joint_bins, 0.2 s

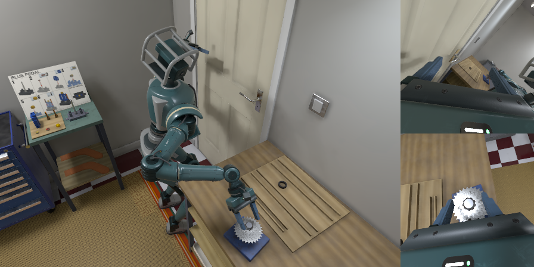R joints 83 131 -87 117 -123 66 65, 190 -695 141, 21 -61 -77, -94 -33 1, 64. L joints 21 49 56 129 -59 89 23, 286 310 409, 60 -80 -7, -71 -57 42, 110. Torso joints 322. Base. Camera -132 -1156 1063, 20 73 -66, 96 -27 -1

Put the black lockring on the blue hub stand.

127 128 128 130 128 127 125 116 128 128 128 128 128 128 128 255 128 128 128 128
